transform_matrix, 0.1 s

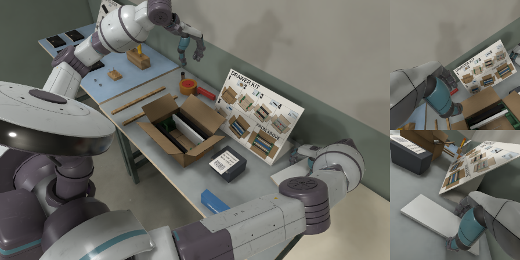R 931 -182 20, -2 1 -100, 19 98 1, 69, tips 22 12 153, 30 102 155, 6 102 154. L 712 326 432, -2 -1 -100, -100 0 2, 47, tips 21 -25 153, 30 -91 154, 6 -92 154. Base. Camera 93 -436 1009, 45 54 -71, 76 -65 0
right matrix: -0.982 0.189 -0.016 0.931 0.189 0.982 0.012 -0.182 0.018 0.009 -1.000 0.020; gripper: 0.069; thumb: 0.022 0.012 0.153; index: 0.030 0.102 0.155; middle: 0.006 0.102 0.154
left matrix: 0.001 -1.000 -0.024 0.712 -1.000 -0.001 -0.013 0.326 0.013 0.024 -1.000 0.432; gripper: 0.047; thumb: 0.021 -0.025 0.153; index: 0.030 -0.091 0.154; middle: 0.006 -0.092 0.154
base: 0.000 0.000 0.000

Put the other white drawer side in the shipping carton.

right matrix: -0.982 0.189 -0.016 0.931 0.189 0.982 0.018 -0.181 0.019 0.014 -1.000 0.018; gripper: 0.053; thumb: 0.024 0.049 0.147; index: 0.029 0.080 0.152; middle: 0.006 0.092 0.152
left matrix: 0.001 -1.000 -0.024 0.713 -1.000 -0.001 -0.012 0.325 0.012 0.024 -1.000 0.432; index: 0.029 -0.092 0.154
